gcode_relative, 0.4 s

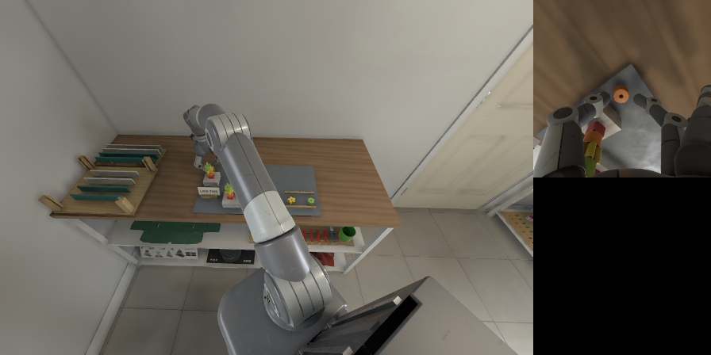R 777 -41 50, 0 0 -100, 26 -97 0, 39, tips 0 -32 176, 30 125 157, 0 30 178, -30 124 157. Base. Head -33 49. Camera 6 114 788, 55 -36 -75, -55 -84 0

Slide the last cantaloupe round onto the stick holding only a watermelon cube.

G91 G1 X-1.1 Y0.3 Z-13.1 A0.0 B0.0 C0.0 S39.5
